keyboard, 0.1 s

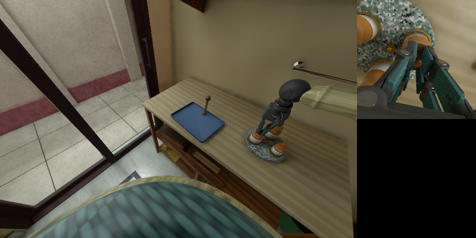R 433 481 385, 0 100 0, -76 0 65, 11. Camera 603, 0 72 69, 100 0 0

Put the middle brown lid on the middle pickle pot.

> z19
